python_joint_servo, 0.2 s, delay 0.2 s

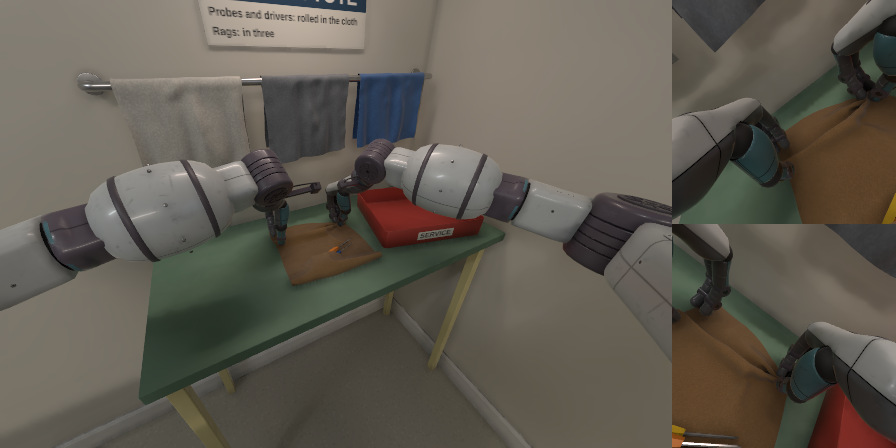R joints 114 49 -76 91 65 -60 27, 902 -231 20, 2 1 -100, 95 30 2, 0, tips 22 50 152, 30 69 154, 6 68 153. L joints 119 24 -83 94 46 -83 75, 859 -42 33, 3 0 -100, -100 -7 -3, 25, tips 22 -35 153, 30 -81 154, 6 -81 154. Torso joints 269. Base. Head -17 33. Camera 266 -26 437, 80 -25 -54, -29 -96 0
right.servo_j([1.991, 0.851, -1.327, 1.584, 1.140, -1.039, 0.477])
right.gripper.move(0.000)
right.move_thumb(0.022, 0.050, 0.152)
right.move_index(0.030, 0.069, 0.154)
right.move_middle(0.006, 0.068, 0.153)
left.servo_j([2.083, 0.415, -1.452, 1.646, 0.810, -1.456, 1.304])
left.gripper.move(0.025)
left.move_thumb(0.022, -0.035, 0.153)
left.move_index(0.030, -0.081, 0.154)
left.move_middle(0.006, -0.081, 0.154)
torso.move(0.269)
base.move(0.000, 0.000, 0.000)
head.move(-0.297, 0.576)

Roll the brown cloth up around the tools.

right.servo_j([1.990, 0.850, -1.328, 1.582, 1.139, -1.039, 0.476])
right.move_thumb(0.023, 0.059, 0.149)
right.move_index(0.030, 0.062, 0.151)
right.move_middle(0.006, 0.067, 0.152)
left.servo_j([2.067, 0.416, -1.455, 1.643, 0.796, -1.447, 1.307])
left.move_index(0.030, -0.080, 0.155)
left.move_middle(0.006, -0.081, 0.155)
